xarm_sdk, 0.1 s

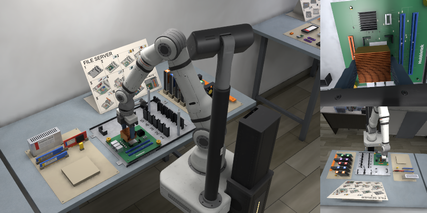R 453 107 65, 0 0 -100, -99 12 0, 56. Base. Camera -610 945 1208, 57 -57 -59, -71 -70 -1
arm.set_servo_cartesian([453.4, 106.8, 65.2, -179.9, 0.2, -96.9])
arm.set_gripper_position(430)
base.move(0.0, 0.0, 0.0)

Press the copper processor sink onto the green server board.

arm.set_servo_cartesian([441.8, 99.5, 58.0, -180.1, 0.0, -96.8])
arm.set_gripper_position(381)
